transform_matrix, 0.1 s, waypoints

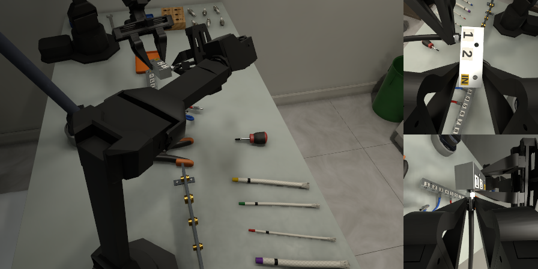R 279 -78 241, -50 68 -54, -9 57 81, 10. L 235 -38 232, 11 -69 -71, -98 -18 2, 30. Camera 151 -651 672, 20 62 -76, 95 -32 0
right matrix: -0.860 -0.092 -0.502 0.279 -0.458 0.573 0.679 -0.078 0.226 0.814 -0.535 0.241; gripper: 0.010
left matrix: 0.143 -0.983 0.112 0.235 -0.698 -0.180 -0.692 -0.038 0.701 0.020 -0.713 0.232; gripper: 0.030

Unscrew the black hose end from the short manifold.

right matrix: -0.842 0.021 -0.540 0.279 -0.539 0.027 0.842 -0.077 0.032 0.999 -0.012 0.241; gripper: 0.006
left matrix: 0.136 -0.984 0.114 0.234 -0.699 -0.177 -0.693 -0.038 0.702 0.015 -0.712 0.232; gripper: 0.026
